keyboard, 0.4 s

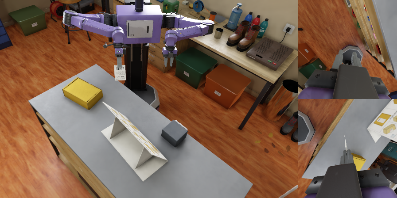R -142 1022 1198, 5 92 -38, 12 -39 -92, 0. L 198 1043 1258, 2 99 -14, -99 0 -12, 29. Base. Camera 2065, 4 75 66, 100 -6 0

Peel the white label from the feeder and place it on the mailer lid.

R> a1 f1 s1 z2 L> s1 B 13 -1 -7.5
